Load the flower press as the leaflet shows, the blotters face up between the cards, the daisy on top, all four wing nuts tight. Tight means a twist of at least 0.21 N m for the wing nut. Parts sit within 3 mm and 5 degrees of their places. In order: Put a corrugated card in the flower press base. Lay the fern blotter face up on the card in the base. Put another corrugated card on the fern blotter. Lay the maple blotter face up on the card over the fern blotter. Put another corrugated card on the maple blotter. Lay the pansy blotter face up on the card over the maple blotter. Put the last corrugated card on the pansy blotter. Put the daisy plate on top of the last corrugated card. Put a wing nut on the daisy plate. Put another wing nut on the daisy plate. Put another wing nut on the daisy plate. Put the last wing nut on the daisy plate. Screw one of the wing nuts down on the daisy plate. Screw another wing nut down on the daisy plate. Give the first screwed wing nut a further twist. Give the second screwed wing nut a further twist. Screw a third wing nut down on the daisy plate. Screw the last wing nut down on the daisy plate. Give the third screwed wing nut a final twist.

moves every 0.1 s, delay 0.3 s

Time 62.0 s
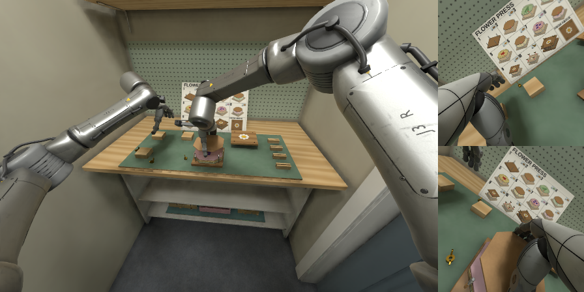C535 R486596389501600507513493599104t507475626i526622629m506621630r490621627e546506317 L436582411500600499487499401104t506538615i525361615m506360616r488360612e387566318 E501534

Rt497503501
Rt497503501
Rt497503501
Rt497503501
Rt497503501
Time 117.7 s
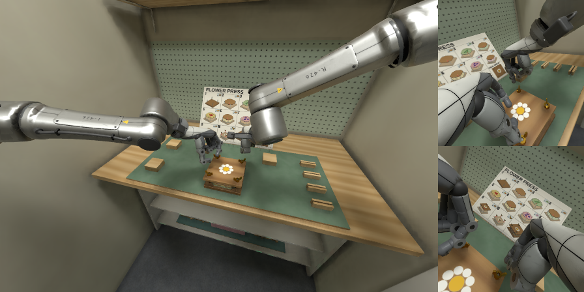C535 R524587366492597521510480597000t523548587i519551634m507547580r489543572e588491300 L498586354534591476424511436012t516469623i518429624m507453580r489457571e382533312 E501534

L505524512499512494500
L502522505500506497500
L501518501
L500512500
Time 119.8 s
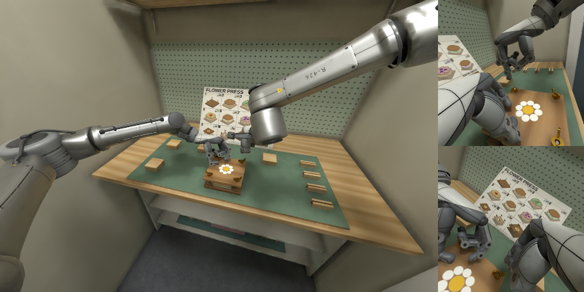C535 R525587367492597521510480597000t523548587i519551634m507547580r489543572e588491301 L503599364536586463410521461010t517467622i518429624m506453580r489457573e392558322 E501534

R500517501
R500513501 Lr501500499
R501508500 Lt498508503
R507504496 Lt498509503m501499501
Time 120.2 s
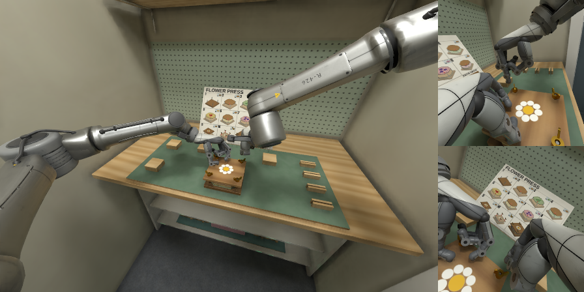C535 R525592367492598521510480598000t523548587i519551634m507547580r489543572e587494304 L503599364536586463410521461010t517468622i518429624m506453580r488457572e392558322 E501534

R513502492 Lr500500499
R511500487e508495492
R504501482 Lt498510503
R494501483 L499509499r500500499
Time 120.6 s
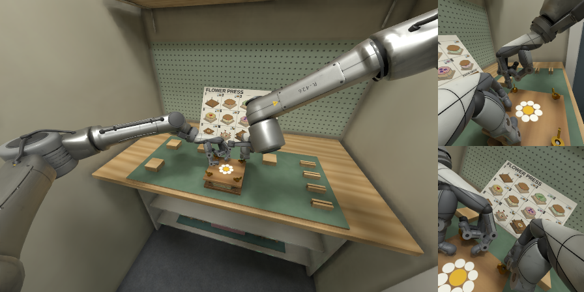C535 R527595366492598521510480598000t523548587i519551634m507547580r489543572e589495304 L503599363536585463410521461010t517468622i518429624m507453580r489457572e392558322 E501534

R486501488
R481501497
R480501506i500498499 Lt498510503m499500501
R485501515
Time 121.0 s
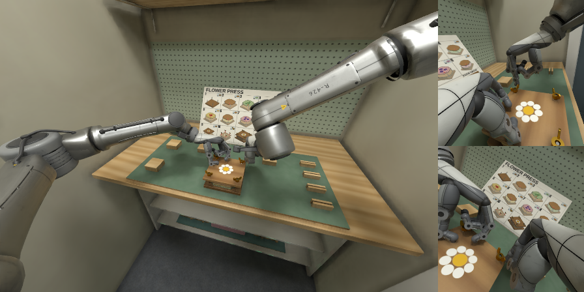C535 R527595360492597521510480597000t523548587i518553635m507547580r489543572e588493303 L503599364536585463410521461011t517469622i518429624m508453580r489457571e392558322 E501534

R493502519i500501500 Lt498510504
R506502518i500501500 Lm499500500
R514501513 Lt498511504
R519501504i499503501e514499494
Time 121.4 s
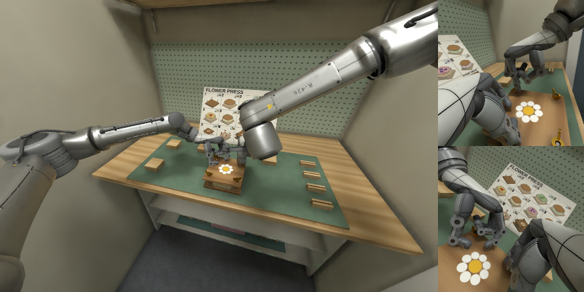C535 R520595364492598521510480598000t522547587i519547633m507547580r489543572e583495306 L504599364536585462410521461011t517469622i518429624m507453580r489456571e393558322 E501534

R520501495
R515501487i499504501
R507501482i499504501
R496501482i499505501 Lt498512503m500499500
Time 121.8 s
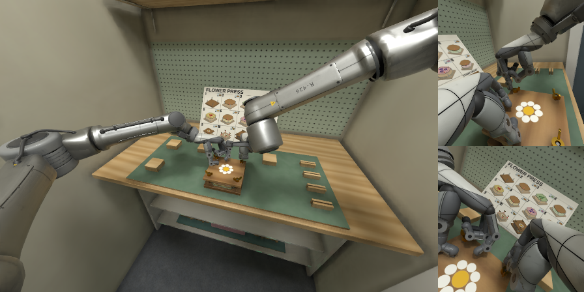C535 R526595367492598521510480598000t522547587i519549633m507547580r489543572e588495304 L504599364536585462410521461011t517468622i518429624m506453580r489456571e393558322 E501534

R487501486i499505502 Lm501499500
R481502494
R480502504i500501500 Lr500500501
R484502513i500501500 Lm500501500
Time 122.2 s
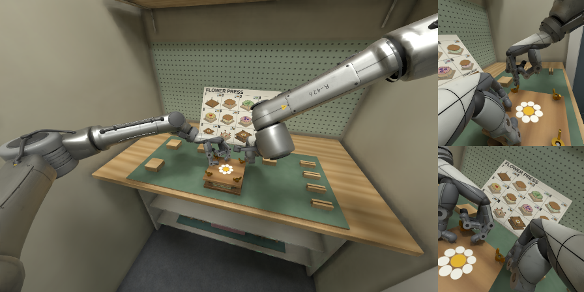C535 R527595361492597521510480597000t523548587i518553635m507547580r489543572e589494303 L503599364536585462410521461012t516469622i518429624m506453580r489457571e392558322 E501534

R488502518i501496499e489503506
R496503519i500498499
R505502515i499503501 Lt498508503
R513502507i499504501 Lt499507503
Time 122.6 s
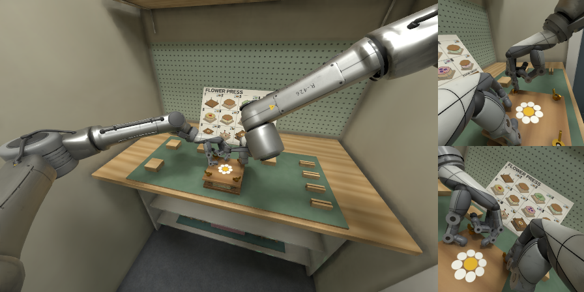C535 R522595363493598521511480597000t523548586i518555635m507547580r489543572e583494306 L503599364536585462410521461015t516472622i518429624m507453580r489457572e392558323 E501534

R518502498i499503501
R515501488i500502501 Lt498507504
R508501482
R497501482i500499500
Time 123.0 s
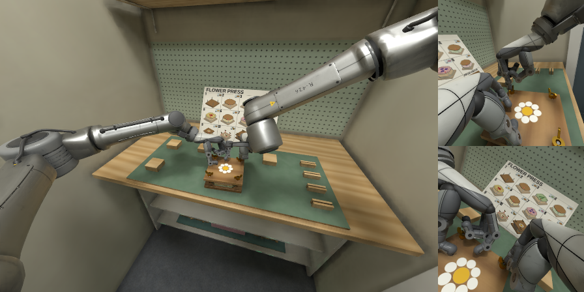C535 R526595367492598520510480598000t523548587i519552634m507547580r489543572e589495304 L503599364536585462410521461013t516471622i518429624m507453580r489457572e393558322 E501534

R489501486i500499500 Lt499507503
R483502494i500498499e482496505
R481501503
R485501511 Lt499506503
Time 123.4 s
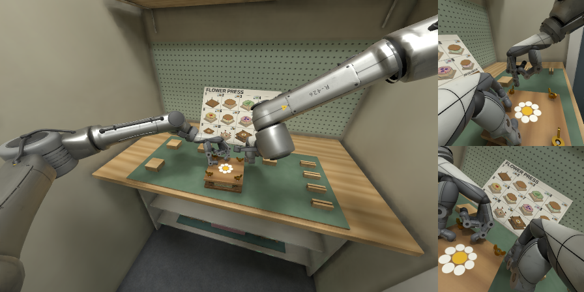C535 R527595361492597521510480597000t523548586i518553635m507547580r489543572e589494303 L503599364536585462410520461013t516470623i518429624m507453580r489457572e392558322 E501534

R492502516i500499500
R502501518i500501500
R511501515i500499500
R519501508501500500500 Lt499506503
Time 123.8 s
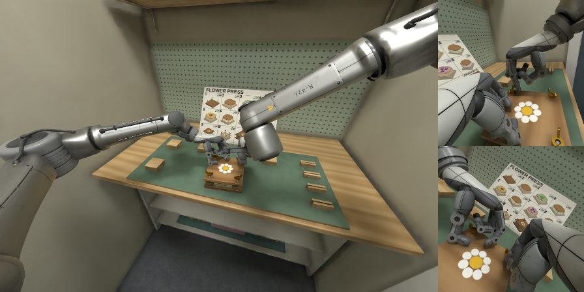C535 R521595363492598521510480597000t523548586i519551634m507547580r489543572e583495306 L503599364536585462410521461013t516470623i518429624m507453580r489457572e393558322 E501534

R523502501i499505502
R518502491i499506502
R510501483
R500501481i500502501e499494496
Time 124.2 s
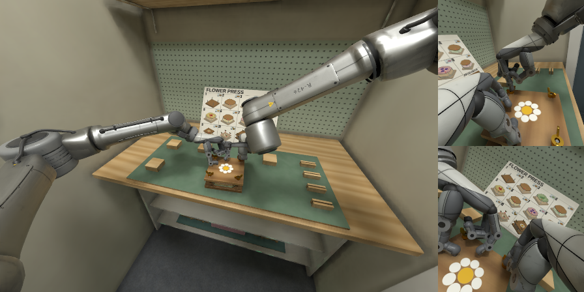C535 R525595368492597521510480597000t522547587i519549634m507547580r489543572e588496305 L503599364536585462410521461012t516470623i518429624m507453580r489457572e393558322 E501534

R491502484 Lt499505503
R484502492i500501500
R481502501
R484501510
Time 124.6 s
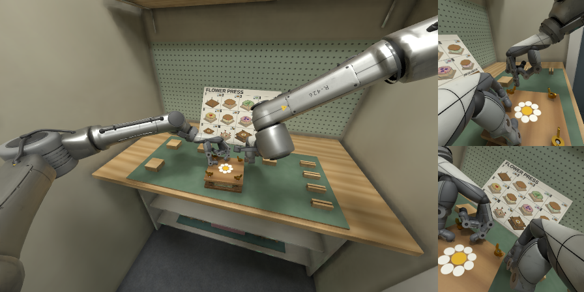C535 R528595361492597521510479597000t523548587i519551634m507547580r489543572e589494303 L503599364536585462410520461013t516470623i518429624m507453580r489457572e392558322 E501534

R490501516i500499500
R500501517i500498500 Lt499505502
R510501515i500499500
R517501508
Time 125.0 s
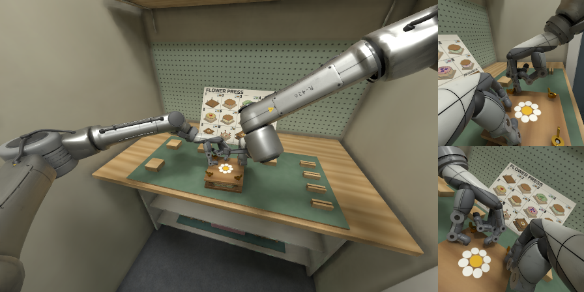C535 R521596363492597521510480597000t523548586i519552634m507547580r489543572e583495307 L503599364536585462410520461012t516470623i518429624m507453580r489457572e393558322 E501534

R521501502i498508503
R518501500
Ri497513505 Lt498511504
Ri498512504 Lt498512504
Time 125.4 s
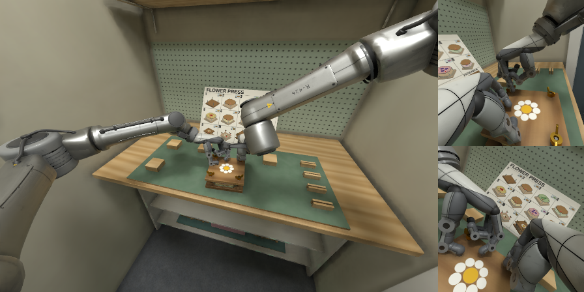C535 R523596367491597521510480598000t522547587i520543631m507547580r489543572e588496306 L504599364536585462410521461007t517465621i518429624m507453580r489456572e393558322 E501534

Ri498509503 Lt498512504
Ri498510503 Lt498513504
Ri498510503 Lt497514504
R501503500i498511503
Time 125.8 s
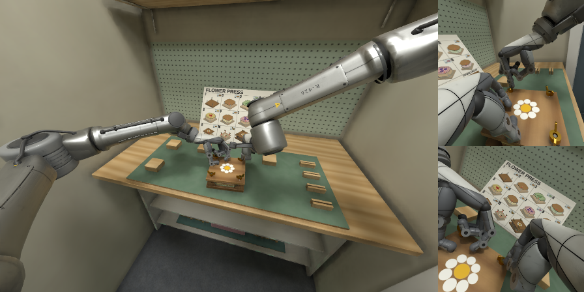C535 R526595367492597521510480597000t522547587i519547633m507547580r489543572e589496305 L503599364536585462410521461008t517466621i518429624m507453580r489457572e393559322 E501534

R500500496e497496498 L500509498t497515504
R499499493499500499500 L500510498t497515504
R498500492i498511503 L499511497t497515504
R498501492500500500500i499503501 L499512497t497516504
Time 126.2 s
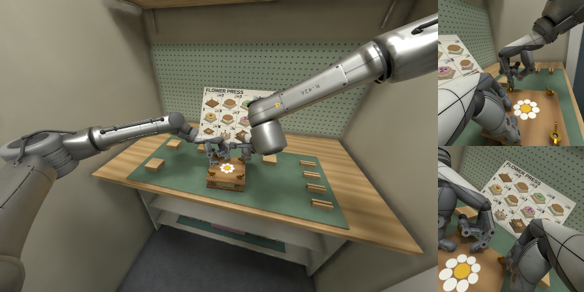C535 R526595366492597521510480597000t522547587i519549633m507547580r489543572e588495305 L503599364537585462410521461009t517466622i518429624m507453580r489457572e393559322 E501534

R499501495i500499500
Ri501496499 Lt497517504
Ri501496499
Lt497518504
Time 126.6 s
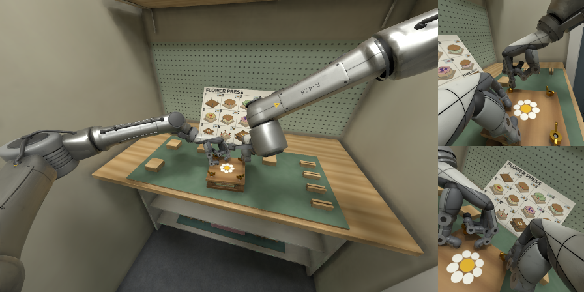C535 R525595363492598521510480598000t523548586i518556636m507547580r489543572e587494304 L503599364536585462410521461009t517467621i518429624m507453580r489457572e392559322 E501534

R498501499
R492502499 Lt497519504
R486502501
R486502507 Lt496519504
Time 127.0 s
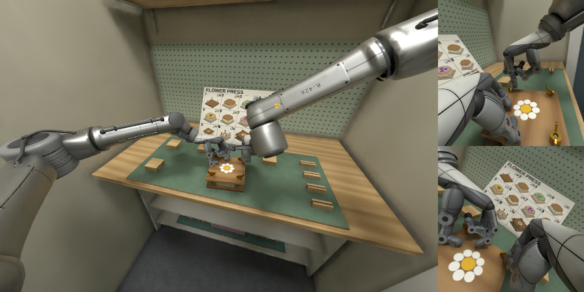C535 R525595363492598521510480598000t523548586i519552635m507547580r489543572e587494304 L503599364536585462410521461010t517467621i518429624m507453580r489457572e392558322 E501534

R490501513
R497501516i499502501 Lt496520505
R503501517i499503501
R510501515i499505502
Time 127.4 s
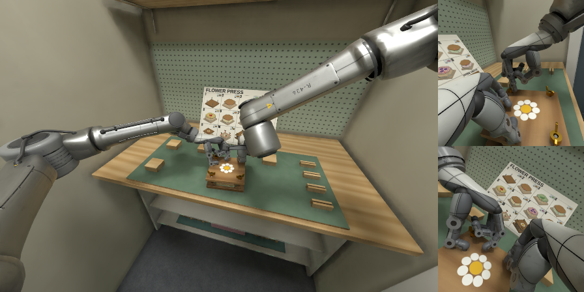C535 R520595365492598520510480598000t523548586i519549634m507547580r489543572e583495307 L503599364536585463410521461010t517468621i518429624m507453580r489457572e393558323 E501534

R515502510 L499512497t496521505
R518502503i499505502e512499494
R518501496
R514500489 Lt496521504
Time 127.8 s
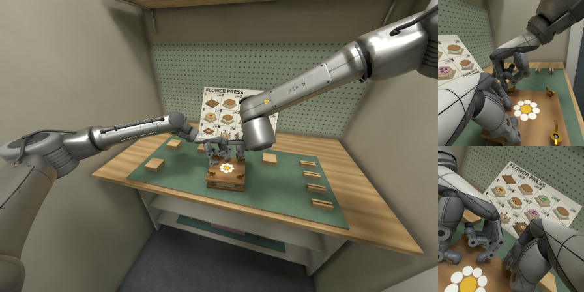C535 R523595372492598520510481598000t523548587i519550634m507547580r489543572e585497307 L504599364536585463410521461011t517468622i518429624m507453580r489457572e393558322 E501534

R509501485
R502502483i500498499 Lt496522504
R496501483
R489501486
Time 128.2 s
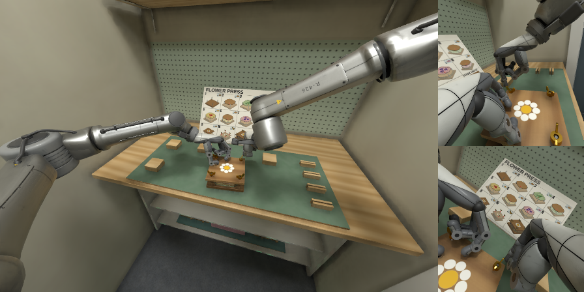C535 R529595369492598521510480598000t523548586i518554635m507547580r489543572e590496304 L503599364536585463410521461011t517468622i518429624m507453580r489457572e393558323 E501534

R485501491
R484502499
R486501505 Lt496522504
R491501504i499504502
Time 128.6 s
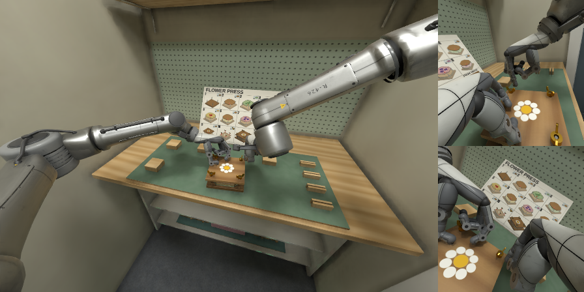C535 R526595363492597521510480597000t523548586i519552634m507547580r489543572e588495304 L504599364536585462410521461011t517469622i518429624m507453580r489457572e393558323 E501534

Ri499504502
Ri499503501 Lt496522504
Ri500499500
R499500502i500498499
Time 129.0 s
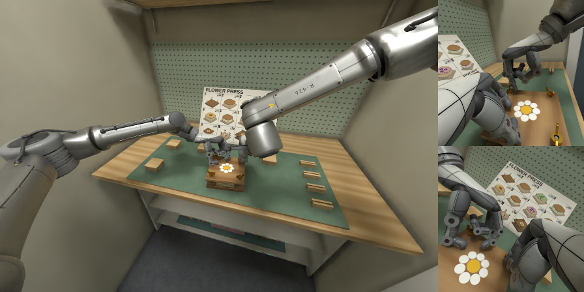C535 R522595363492598520510480598000t523548586i518552634m507547580r489543572e585495306 L504599364536585462410521461012t516469622i518429624m507453580r489457572e393558323 E501534

R495501506i500499500
R491501510500500501500i500501500
R494501514e494502504
R501501516i499504502
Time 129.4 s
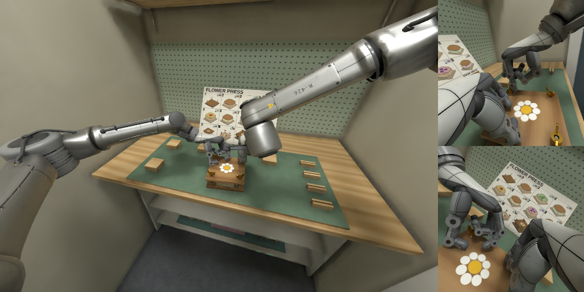C535 R522595364492598520510480598000t523548586i519549634m507547580r489543572e584495306 L504599364536585463410521461012t516469622i518429624m507453580r489457572e393558323 E501534

R508501515i499506502
R514502511 Lt496523504
R517502505i499505502
R517501498i499506502
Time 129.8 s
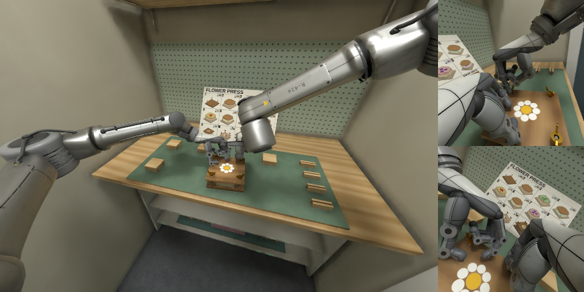C535 R520595370491598520510481598000t523548586i519548633m507547580r489543572e584496307 L504599364536585463410521461011t516469622i518429624m507453580r489457572e393558323 E501534

R515501491i499504501
R511501487i500499500
R505501484i500497499
R499501483
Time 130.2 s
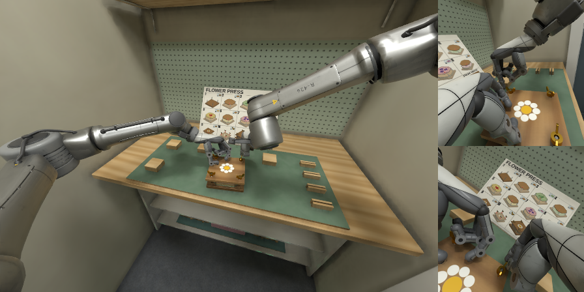C535 R527595371491597520510480598000t523548586i518554635m507547580r489543572e590497305 L504599364536585462410521461012t516469622i518429624m507453580r489457572e393558322 E501534

R492501485e492495500
R487502489i500498500
R483502494i500500501
R482501500
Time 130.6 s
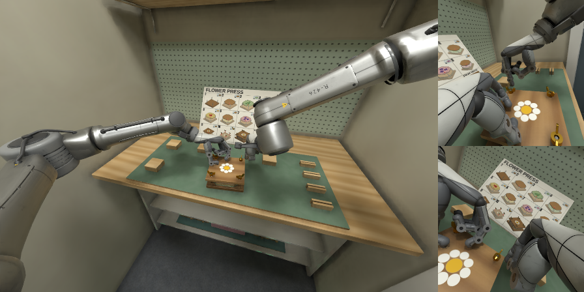C535 R529595364491597521510480597000t523548586i519552634m507547580r489543572e591495303 L504599364536585463410521461012t516469622i518429624m507453580r489457572e393558323 E501534

R484501507
R487501512i500502501
R493501516
R499501517i499503501
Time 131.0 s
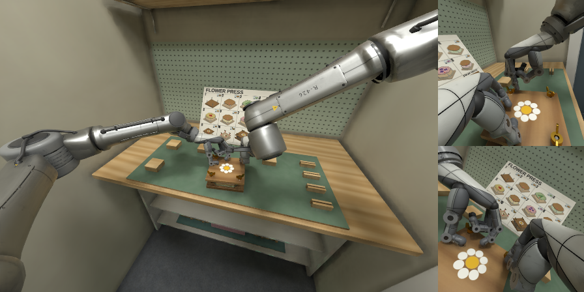C535 R522596363491597521510480598000t523548586i519551634m507547580r489543572e584495306 L504599364536585463410521461012t516469622i518429624m507453580r489457572e393558323 E501534

R507501516i499502501
R512501512
R515501505i499504502
R515501499i499504501e510498494 Lt496522504
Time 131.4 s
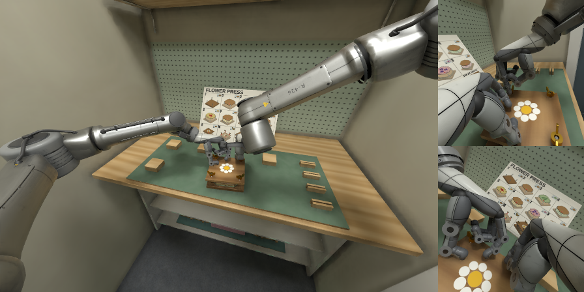C535 R520596370492598520510481598000t523548586i519549633m507547580r489543572e584497308 L504599364536585463410521461012t516469622i518429624m507453580r489457572e393558323 E501534

R509501497
Ri499503501
Ri499504501
hold
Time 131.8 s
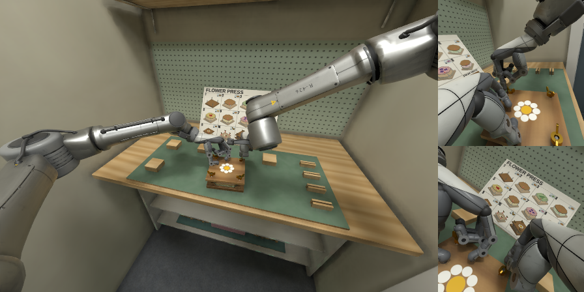C535 R526596371491597520510480598000t523548586i519551634m507547580r489543572e588497306 L504599364536585462410521461012t516469622i518429624m507453580r489457572e393558323 E501534

R500501500 Lt496521504
hold
R503501497i499504501
R507501492500500499500
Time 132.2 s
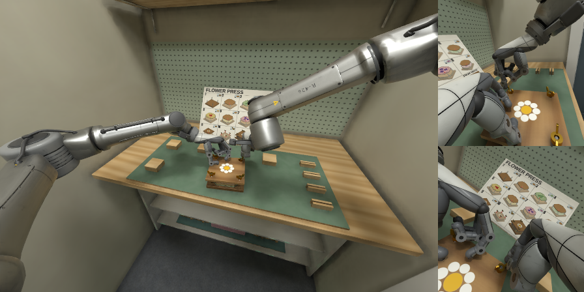C535 R526596371491597521510480598000t523548587i519552634m507547580r489543572e588497306 L504599364536585462410521461012t516469622i518429624m507453580r489457572e393558323 E501534

R508501488
R504501485
R497501484
R491501486i500501500 Lt496520504
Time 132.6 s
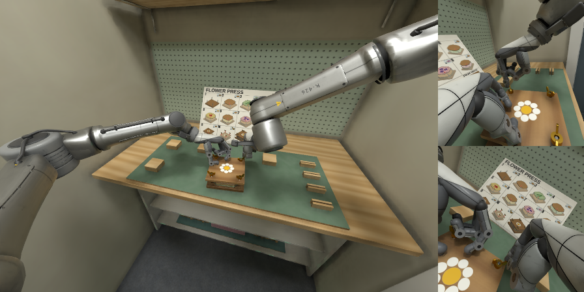C535 R529596368492598521510480597000t523548586i518554635m507547580r489543572e590496304 L504599364536585462410521461012t516469622i518429624m507453580r489457572e393558323 E501534

R487501491i500500501
R484501496
R483501502i500498499
R485501508i501496499
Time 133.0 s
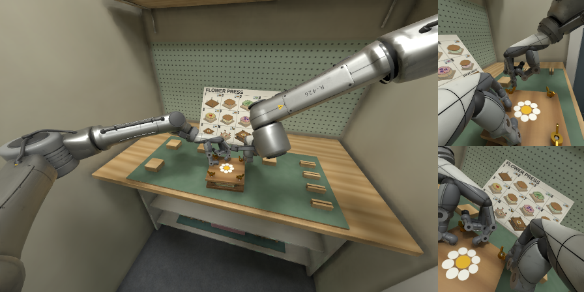C535 R526596363492598521510480597000t523548586i518555636m507547580r489543572e588495304 L504599364536585462410521461012t516469622i518429624m507453580r489457572e393558323 E501534

R489501512
R495501516i499503501 Lt496519504
R502502515i499502501e499502502
R508502514
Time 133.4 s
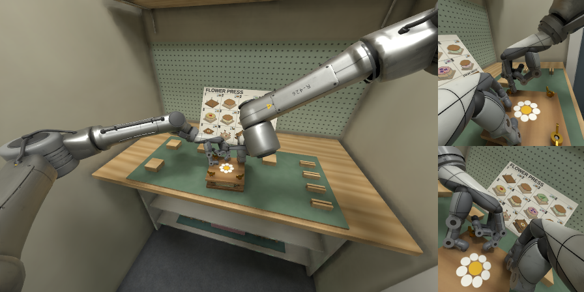C535 R520596366492598520510480598000t523548586i519549634m507547580r489543572e584496307 L504599364536585462410521461012t516469622i518429624m507453580r489457572e393558323 E501534

R512501509i499505502
R515501502
R513501499
Ri499503501
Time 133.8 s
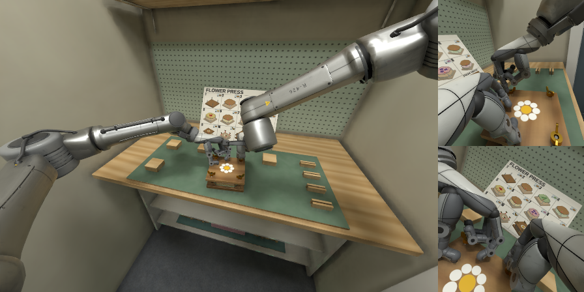C535 R523596371492598520510481598000t523548586i519549633m507547580r489543572e585497307 L504599364536585462410521461011t517469622i518429624m507453580r489457572e393558323 E501534

hold
hold
R501501499
R502501498i500499500
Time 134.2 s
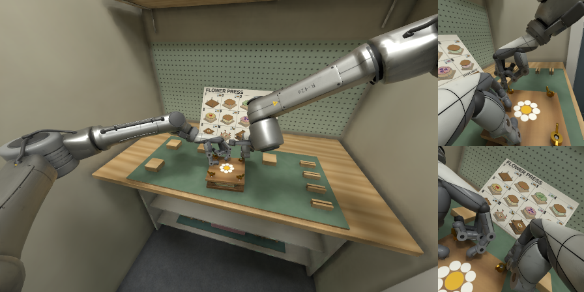C535 R526596371492598520510480598000t523548586i518554635m507547580r489543572e588497306 L504599364536585462410521461011t516469622i518429624m507453580r489457572e393558323 E501534

R504501497
R504501496i500497499
R504501495i500498499
R503501495
R502501494i500497499 Lt497519504
